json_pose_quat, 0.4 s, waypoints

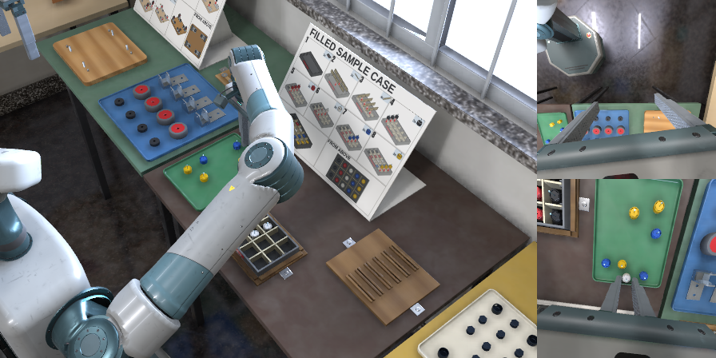R 667 38 36, 0 0 -100, 14 99 0, 24. L 352 505 276, 0 0 -100, 0 100 0, 128. Base. Camera -54 -776 1093, 47 49 -74, 71 -70 -1
{"right": {"position": [0.667, 0.038, 0.036], "rotation": [0.000, 0.070, 0.998, 0.000], "gripper": 0.024}, "left": {"position": [0.352, 0.505, 0.276], "rotation": [0.001, 0.000, -1.000, 0.001], "gripper": 0.128}, "base": [0.000, 0.000, 0.000]}

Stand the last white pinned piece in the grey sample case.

{"right": {"position": [0.666, 0.037, 0.036], "rotation": [0.003, 0.070, 0.998, 0.003], "gripper": 0.000}}
